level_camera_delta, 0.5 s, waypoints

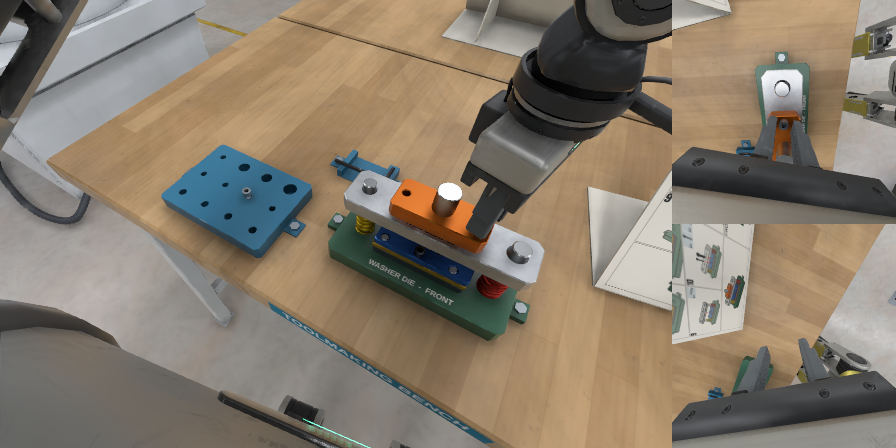R 365 188 49, 0 100 1, 8 1 -100, 41. L 153 262 198, 0 100 0, -73 0 -68, 21. Base. Head 20 54. Camera 405, 0 81 58, 100 0 0

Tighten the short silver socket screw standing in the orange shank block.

L500500500500592500479 B500500500
